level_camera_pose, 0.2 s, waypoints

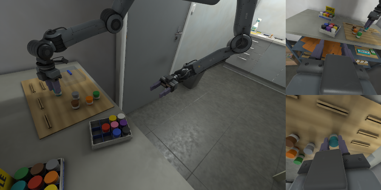R -396 475 550, 0 100 0, -92 0 38, 32. L 134 424 559, -74 21 -64, -66 0 75, 60. Base. Camera 527, 9 63 77, 99 -14 0
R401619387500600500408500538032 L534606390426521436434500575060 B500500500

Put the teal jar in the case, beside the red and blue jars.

R401614387500600500408500538000
